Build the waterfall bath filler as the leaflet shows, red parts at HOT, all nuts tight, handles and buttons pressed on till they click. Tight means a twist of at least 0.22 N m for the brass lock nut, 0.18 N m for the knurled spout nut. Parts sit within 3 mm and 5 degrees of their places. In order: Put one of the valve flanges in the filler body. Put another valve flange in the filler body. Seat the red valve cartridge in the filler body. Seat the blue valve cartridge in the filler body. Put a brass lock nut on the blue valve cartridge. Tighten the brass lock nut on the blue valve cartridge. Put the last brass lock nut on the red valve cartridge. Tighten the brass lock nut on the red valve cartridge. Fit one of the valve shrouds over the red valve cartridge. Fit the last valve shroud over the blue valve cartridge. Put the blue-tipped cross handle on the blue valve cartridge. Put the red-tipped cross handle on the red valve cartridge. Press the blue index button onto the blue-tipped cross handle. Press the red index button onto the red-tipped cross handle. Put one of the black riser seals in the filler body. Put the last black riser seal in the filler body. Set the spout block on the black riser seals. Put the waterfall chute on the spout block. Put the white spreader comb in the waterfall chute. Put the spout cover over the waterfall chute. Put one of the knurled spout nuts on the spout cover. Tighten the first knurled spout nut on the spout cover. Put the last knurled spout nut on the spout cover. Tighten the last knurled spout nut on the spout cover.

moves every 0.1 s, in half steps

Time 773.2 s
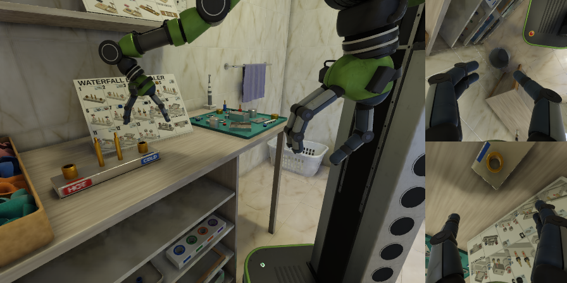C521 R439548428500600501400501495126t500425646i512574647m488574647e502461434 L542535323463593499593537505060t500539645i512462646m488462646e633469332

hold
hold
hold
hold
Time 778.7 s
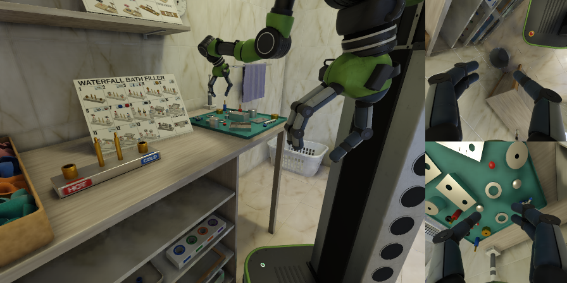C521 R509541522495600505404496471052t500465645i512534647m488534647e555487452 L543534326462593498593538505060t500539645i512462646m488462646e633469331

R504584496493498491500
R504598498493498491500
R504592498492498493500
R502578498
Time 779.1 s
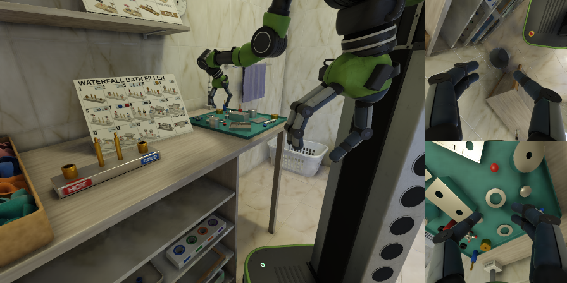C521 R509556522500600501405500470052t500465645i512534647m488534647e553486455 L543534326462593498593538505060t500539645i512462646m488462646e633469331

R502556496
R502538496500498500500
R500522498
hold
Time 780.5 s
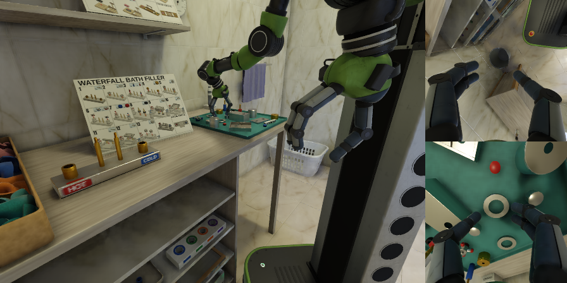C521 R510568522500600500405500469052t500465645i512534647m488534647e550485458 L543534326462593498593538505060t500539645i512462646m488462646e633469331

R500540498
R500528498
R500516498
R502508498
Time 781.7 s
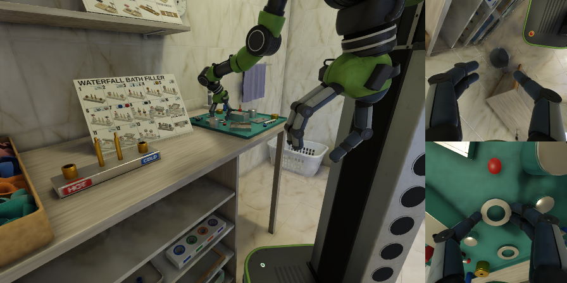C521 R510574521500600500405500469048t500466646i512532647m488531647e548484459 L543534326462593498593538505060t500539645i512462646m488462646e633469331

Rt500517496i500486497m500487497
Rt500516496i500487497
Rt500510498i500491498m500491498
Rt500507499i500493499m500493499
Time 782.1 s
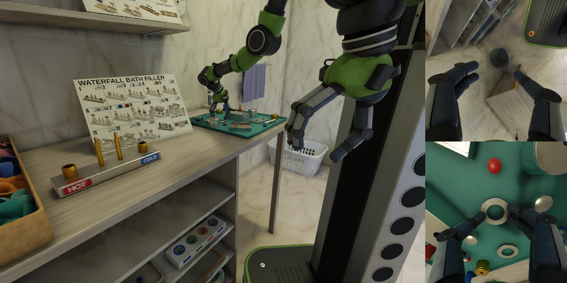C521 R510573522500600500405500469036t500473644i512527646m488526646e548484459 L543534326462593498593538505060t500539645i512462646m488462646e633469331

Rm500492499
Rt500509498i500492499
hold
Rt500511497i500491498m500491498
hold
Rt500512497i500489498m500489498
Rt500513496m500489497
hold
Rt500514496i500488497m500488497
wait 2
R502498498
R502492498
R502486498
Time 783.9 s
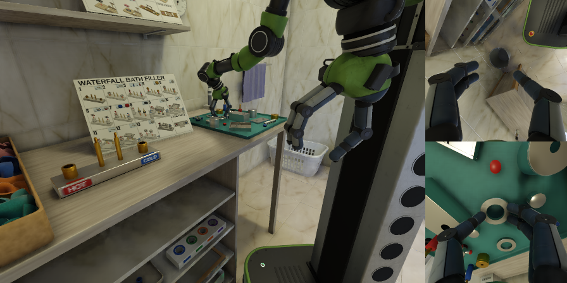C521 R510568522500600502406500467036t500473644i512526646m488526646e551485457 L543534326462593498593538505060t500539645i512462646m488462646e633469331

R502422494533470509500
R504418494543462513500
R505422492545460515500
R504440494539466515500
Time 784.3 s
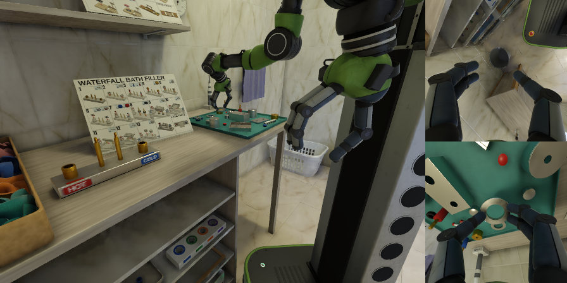C521 R510556521490597523414503450036t500473644i512526646m488526646e562489444 L543534326462593498593538505060t500539645i512462646m488462646e633469331

R502458496529474512500
R502478498518484507500
hold
hold
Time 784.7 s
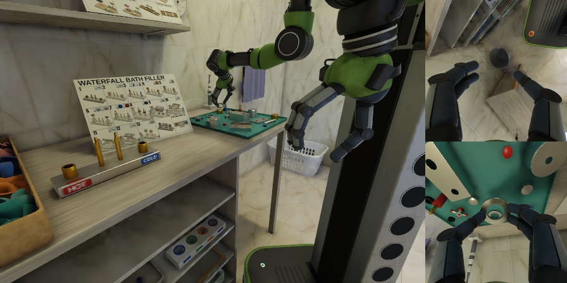C521 R510552521483594531419505442036t500473644i512526646m488526646e569489438 L543534326462593498593538505060t500539645i512462646m488462646e633469331

hold
hold
hold
B502502495
B507509482
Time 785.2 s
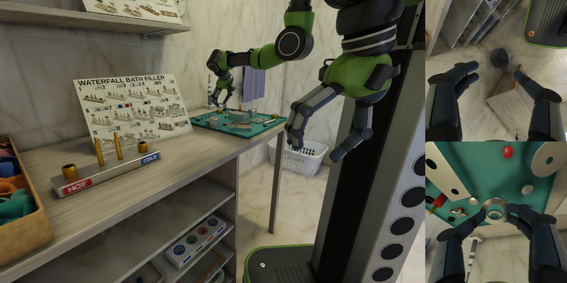C521 R510552521483594531418505443036t500473644i512526646m488526646e570489438 L543534326462593499593538504060t500539645i512462646m488462646e633469330

B514518464
B521526449
B525530441
B526530440
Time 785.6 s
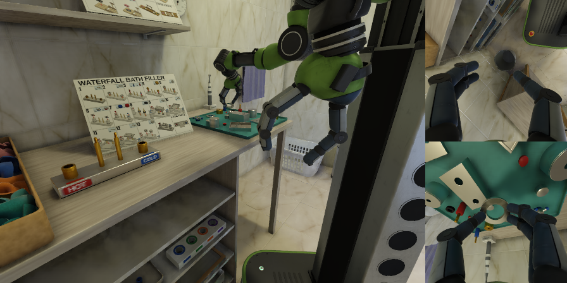C521 R523552521488594533411504454036t500473644i512526646m488526646e570489430 L528534324462593504592538492060t500539645i512462646m488462646e618469316

B523527445
B517521457
R504502506500500500500 B510512474
R508502507
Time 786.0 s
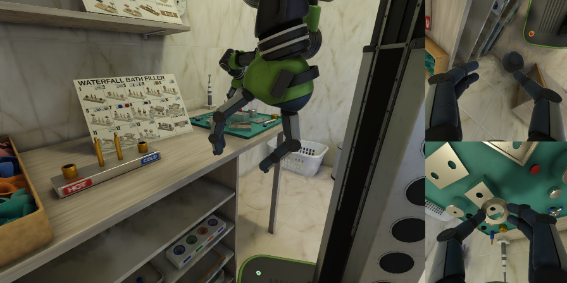C521 R532552519492593535406505466036t500473644i512526646m488526646e568489423 L512535322464593509591537480060t500539645i512462646m488462646e601469303

hold
hold
hold
hold
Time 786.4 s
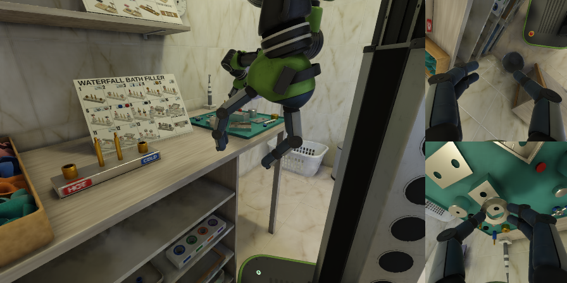C521 R534552520492594535406505466036t500473644i512526646m488526646e568489423 L513534324463593508590538480060t500539645i512462646m488462646e601469303

hold
hold
hold
hold
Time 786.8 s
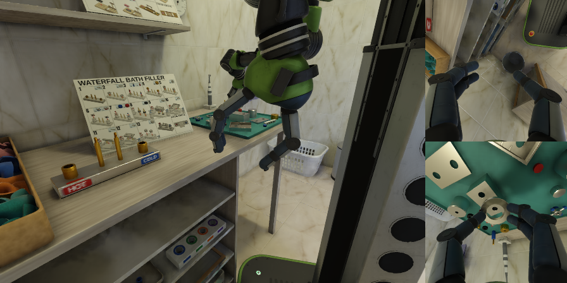C521 R533552520492593535406505466036t500473644i512526646m488526646e568489423 L512534323464593509590537480060t500539645i512462646m488462646e601469303

hold
L502502500
L500506498
Re500510498 L500510498e500510500
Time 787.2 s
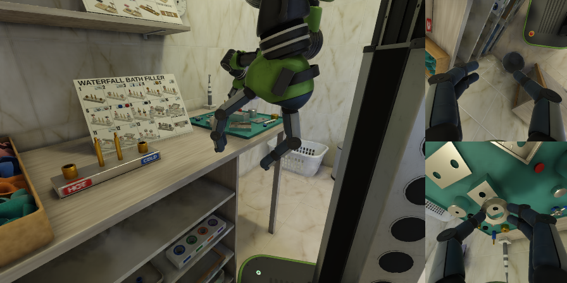C521 R533552520492593535406505466036t500473644i512526646m488526646e568489423 L513535323463593508590538480060t500539645i512462646m488462646e601469303

R500496498e502518498 L500516498e500518502
Re502526498 L500522498e500526500
Re502530498 L500526498e500530500
Re502532498 L500530498e500532500
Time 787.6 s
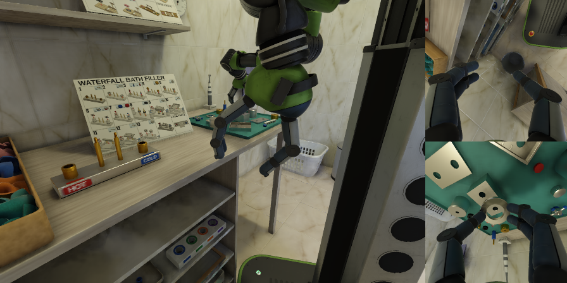C521 R533552520492594535406505466036t500473644i512526646m488526646e568493423 L513538323463593508590538480060t500539645i512462646m488462646e601473303

Re500536498 L500536500e500538500
Re500542500 L500540500e500542500
Re500546500 L500546500e500546500
Re500550500 L500548498e500550500
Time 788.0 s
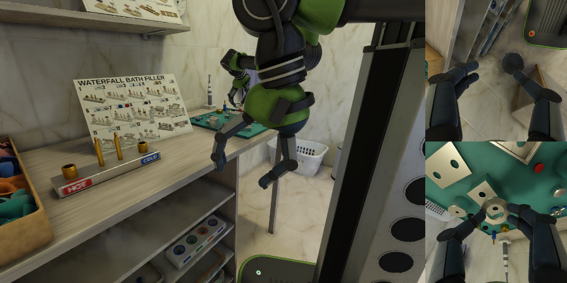C521 R533552520492593535406505466036t500473644i512526646m488526646e569499423 L513544323463593509590538480060t500539645i512462646m488462646e601479303

Re500552502 L500552498e500552500
Re498554504 L500554498e500554500
Re498556504 L500556498e500554500
Re496556506 L500558500e500556500
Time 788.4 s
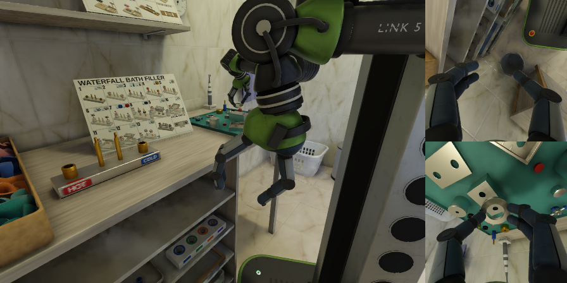C521 R533552520492593535406505466036t500473644i512526646m488526646e569507423 L513553323463593508590538480060t500539645i512462646m488462646e601487303

Re495556508 L500560500e500556500
Re495556508 L500562500e500556500
Re493556510 L502562498e500556500
Re493556512 L502560498e500556500
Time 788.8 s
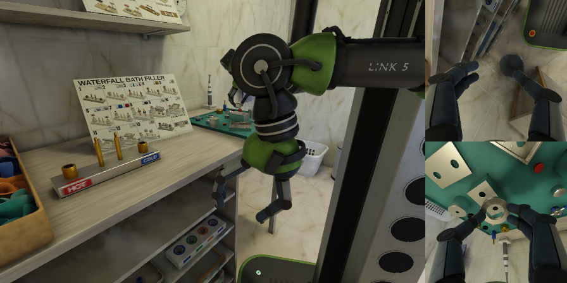C521 R533552520492593535406505466036t500473644i512526646m488526646e568516424 L513563323463593509590538480060t500539645i512462646m488462646e601496303

Re493556512 L502560498e500556500
Re491556513 L500558498e500556500
Re491556515 L500556500e500556500
Re489556515 L500554500e500556500
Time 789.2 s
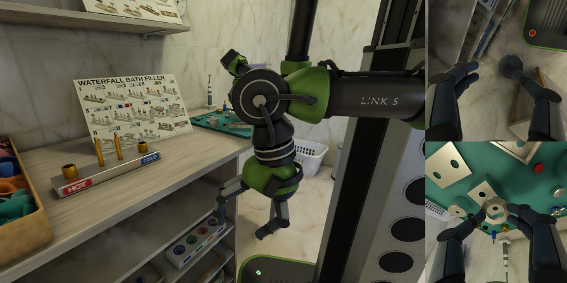C521 R533552520492593535406505466036t500473644i512526646m488526646e567525426 L513572323463593508590538480060t500539645i512462646m488462646e601505303

Re489556517 L500550500e500556500
Re489556519 L500546498e500556500
Re489552519 L500542498e502552500
R500500500e489544517 L500538498e502546500
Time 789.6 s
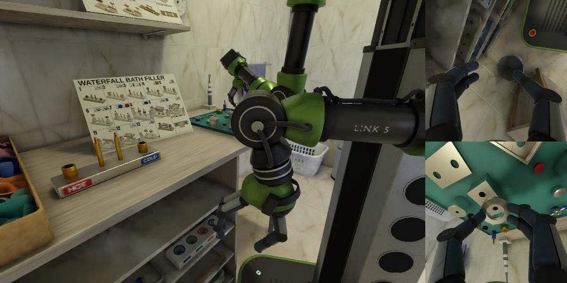C521 R533551520492593535406505466036t500473644i512526646m488526646e565534429 L513580323463593509590538480060t500539645i512462646m488462646e601514303

Re491536515 L500534500e500538500
Re493530512 L500530500e500530500
L500524500e500524500
L500520498e500518500
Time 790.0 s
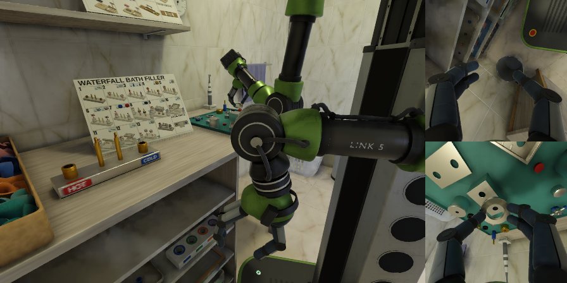C521 R533552520492593535406505466036t500473644i512526646m488526646e563540431 L513584323463593509590538480060t500539645i512462646m488462646e601520303

L502514498e500512500
hold
hold
hold
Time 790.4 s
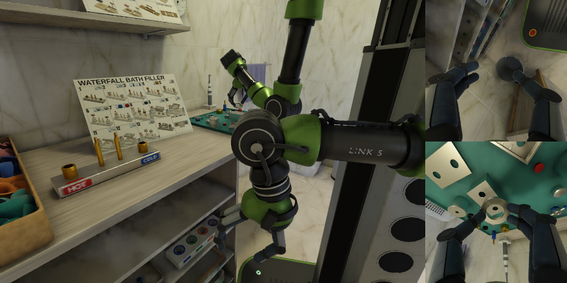C521 R533552520492593535406505466036t500473644i512526646m488526646e563541431 L513586323463593509590538480060t500539645i512462646m488462646e601521303

hold
R496480494500498500500
R489462483500494500500
R465452459498480500500
R441456431498466498500
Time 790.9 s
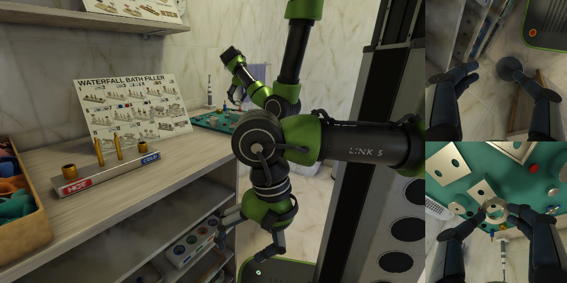C521 R531547518491594534407505463036t500473644i512526646m488526646e562541432 L513587323463593508590538480060t500539645i512462646m488462646e601521303

R419468408498452498500
R406476391498444498500
R399484382496440498500
R397486380496440498500
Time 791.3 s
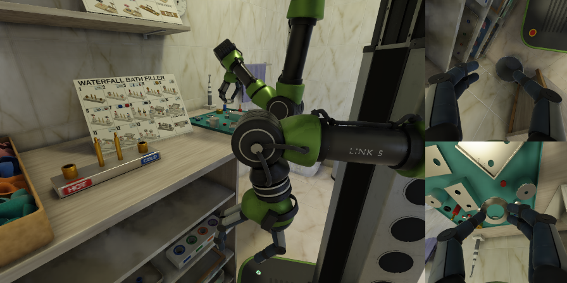C521 R517543502484594530421506439036t500473644i512526646m488526646e564541427 L513587323463593508590538480060t500539645i512462646m488462646e601521303

R395490380496438498500 L500500500
R395490380496438498500
R395490380496438496500
R393490380496440496500
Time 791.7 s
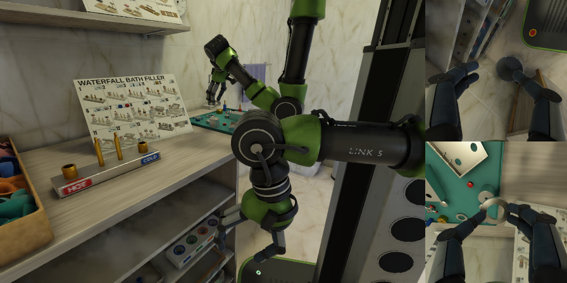C521 R501541482477595522446507416036t500473644i512526646m488526646e565542425 L513587323463593508590538480060t500539645i512462646m488462646e601521303

R393490380496440496500
R393490380496440496500
R393490380496442494500
R393490380495442492500
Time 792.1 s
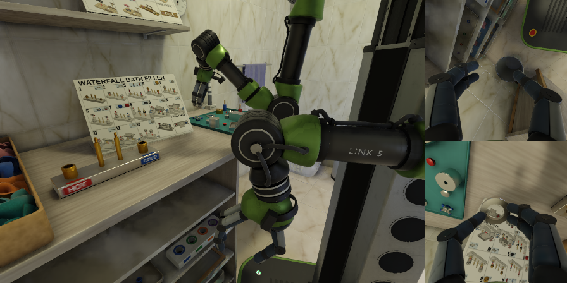C521 R484540463475596513476507403036t500473644i512526646m488526646e559541425 L513587323463593509590538480060t500539645i512462646m488462646e601521303

R391490380495444490500
R391488380495444488500
R391488380493446487500
R391488380493448485500
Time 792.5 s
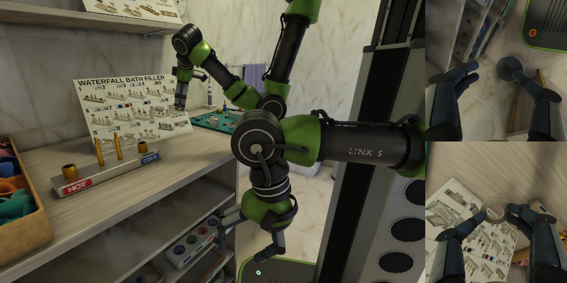C521 R467538443479598504507506400036t500473644i512526646m488526646e546539423 L513587323463593509590538480060t500539645i512462646m488462646e601521303

R391488380495446486500
R391488380497446486500
R391488380499444488500
R391488380499444490500
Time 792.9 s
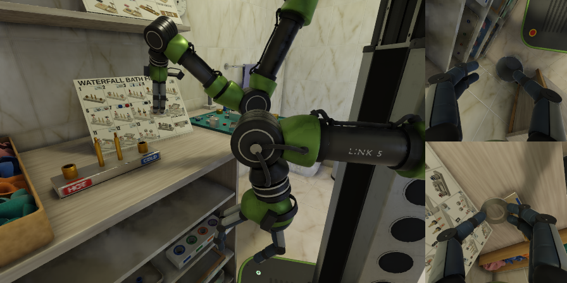C521 R452537426487599498532503405036t500473644i512526646m488526646e531534418 L513587323463593509590538480060t500539645i512462646m488462646e601521303

R391488380500442494500
R391488380500442494500
R391488380502442494500
R393486380502442494500
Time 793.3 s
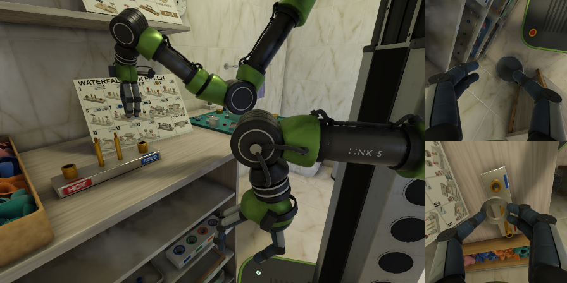C521 R432535404494600496563501423036t500473644i512526646m488526646e518526411 L513587323463593509590538480060t500539645i512462646m488462646e601521303

R393488380504442496500
R393492380504442496500
R393506380504442496500
R398524384504444496500
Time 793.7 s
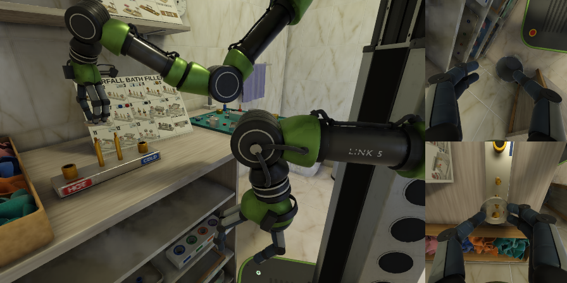C521 R416535384499600498585500447036t500473644i512526646m488526646e505514402 L513587323463593509590538480060t500539645i512462646m488462646e601521303

R413554401502452498500
R430580421502462500500
R454594450500474500500
R474592472
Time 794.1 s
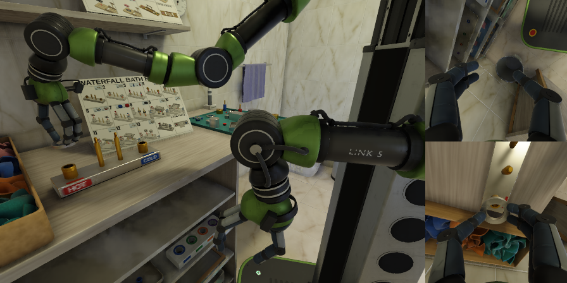C521 R403545370501600500595499468036t500473644i512526646m488526646e498504396 L513587323463593509590538480060t500539645i512462646m488462646e601521303

R491574489
R498552498
R500530500
R502516502500500502500
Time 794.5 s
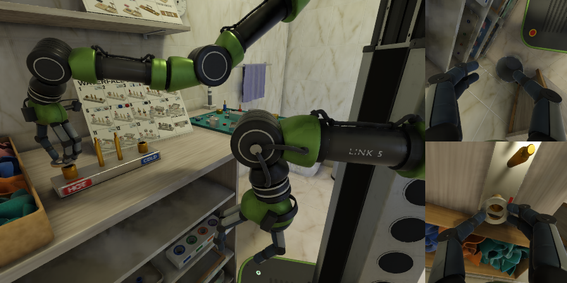C521 R402556368501600500596499470036t500473644i512526646m488526646e498504395 L513587323463593509590538480060t500539645i512462646m488462646e601521303

hold
R502502502
hold
hold
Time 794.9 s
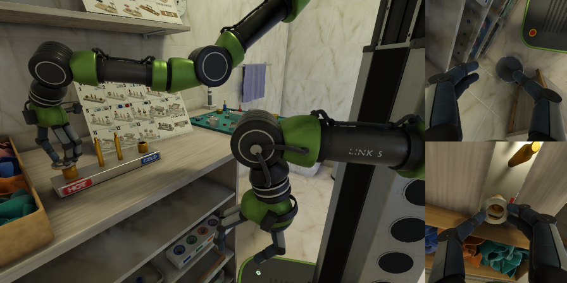C521 R402557368501600500596499470036t500473644i512526646m488526646e498504395 L513587323463593509590538480060t500539645i512462646m488462646e601521303

hold
hold
hold
hold
R504496504
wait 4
R506500502
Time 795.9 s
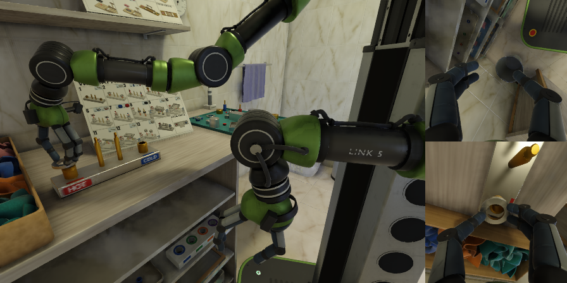C521 R402556368501600500596499470036t500473644i512526646m488526646e498504395 L513587323463593509590538480060t500539645i512462646m488462646e601521303

R510502505
R512504505498498500500
R510506505
R508508505
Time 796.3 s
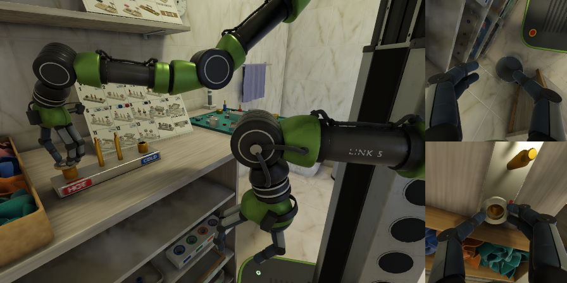C521 R403557369501600499596499471036t500473644i512526646m488526646e500506396 L513587323463593509590538480060t500539645i512462646m488462646e601521303

R504510502
R502512500
R502514500
R502514500
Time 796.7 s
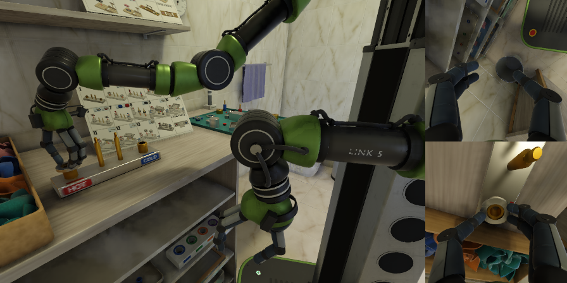C521 R403560369501600499596499471036t500473644i512526646m488526646e500506396 L513587323463593509590538480060t500539645i512462646m488462646e601521303

R504514502
R504512502
R504512502
R502514502
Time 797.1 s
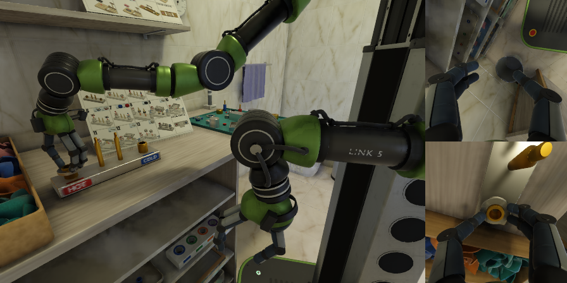C521 R403562369501600499596499471036t500473644i512526646m488526646e500507396 L513587323463593509590538480060t500539645i512462646m488462646e601521303

R502514500
R502514500
R502512500
R502512502
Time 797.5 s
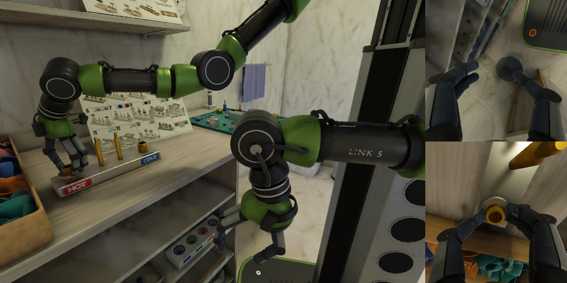C521 R403565369501600499596499471036t500473644i512526646m488526646e500506396 L513587323463593509590538480060t500539645i512462646m488462646e601521303

R502512502
R502512502
R502508502
hold
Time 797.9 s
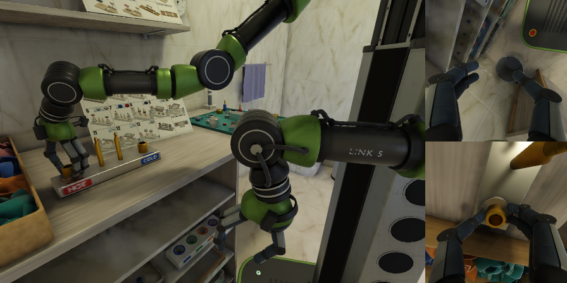C521 R403566369501600499596499471036t500473644i512526646m488526646e500506396 L513587323463593509590538480060t500539645i512462646m488462646e601521303

R502498502
hold
hold
hold
hold
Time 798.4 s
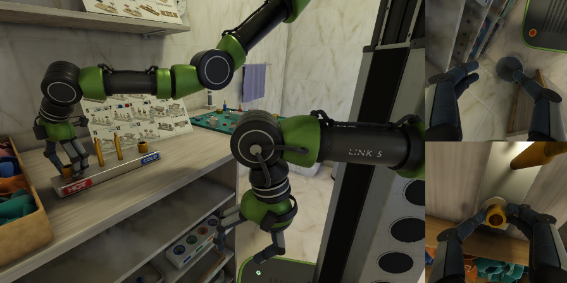C521 R403566369501600499596499471036t500473644i512526646m488526646e500506396 L513587323463593509590538480060t500539645i512462646m488462646e601521303

hold
R504498500
Rt500507498i500494498m500494498
Rt500497500i500503500m500503499
Rt500492501i500507500m500508500
Rt500491502i500509501m500509501
Rt500491502i500506501m500506501
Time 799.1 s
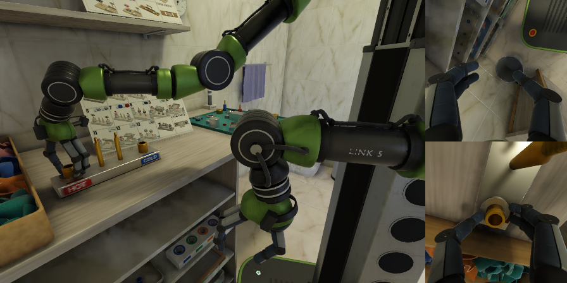C521 R403566369501600499596499471047t500467645i512531646m488532646e500506396 L513587323463593509590538480060t500539645i512462646m488462646e601521303

Rt500496500
Rt500500499
hold
R502496502t500501500
R502488502
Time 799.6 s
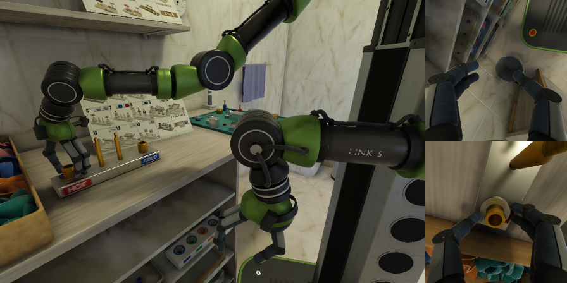C521 R403566369501600499596499471052t500465645i512534647m488534647e500506396 L513587323463593509590538480060t500539645i512462646m488462646e601521303

R502468502
R506442506500502502500
R517410517500504500500
R532392534500508500500
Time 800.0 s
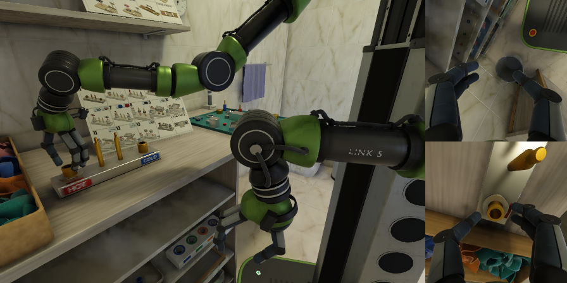C521 R404559370500600499596499470052t500465645i512534647m488534647e501508397 L513587323464593509590538480060t500539645i512462646m488462646e601521303

R556394562500514500500
R578412588500522500500
R596444609500526498500
R603472620500530498500
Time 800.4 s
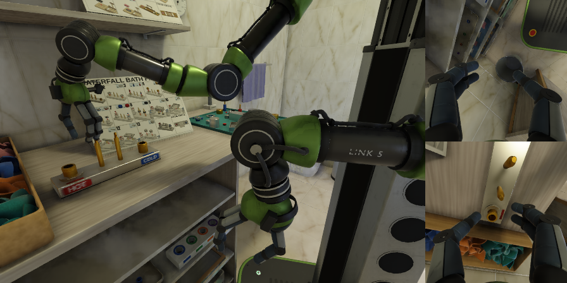C521 R411545379499600499593500463052t500465645i512534647m488534647e507516402 L513587323464593509590538480060t500539645i512462646m488462646e601521303

R607494626500530498500
R609504628500532498500
R607510630502532498500
R607512630502532498500
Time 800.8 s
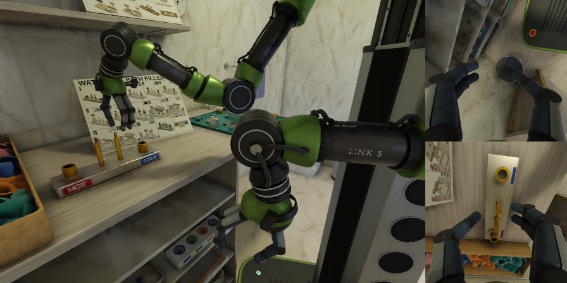C521 R429544402499600499584500446052t500465645i512534647m488534647e519527412 L513587323463593509590538480060t500539645i512462646m488462646e601521303

R602512632502532498500
R600512634500532498500
R598512636500532498500
R598512638500532498500
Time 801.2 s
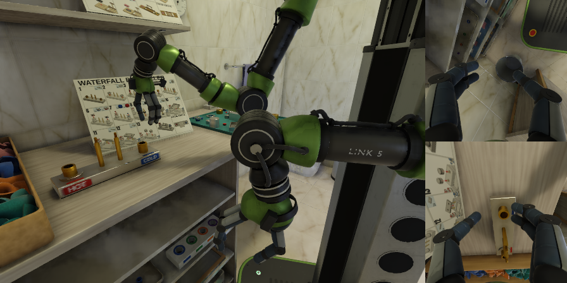C521 R445546423499600499574500432052t500465645i512534647m488534647e532534420 L513587323463593509590538480060t500539645i512462646m488462646e601521303

R594512637502532498500
R592512639502532498500
R588512641502534498500
R584512643502534498500
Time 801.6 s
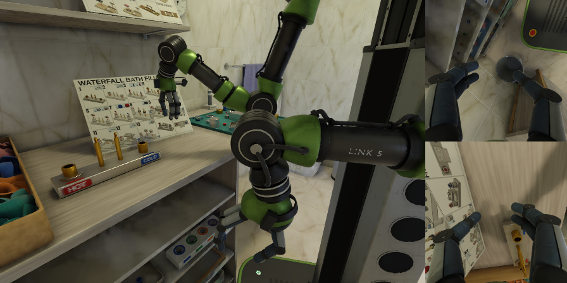C521 R459547446499600499561499420052t500465645i512534647m488534647e542538426 L513587323463593509590538480060t500539645i512462646m488462646e601521303

R579512644502534498500
R577512646502532500500
R573512646502532500500
R569512648502532500500
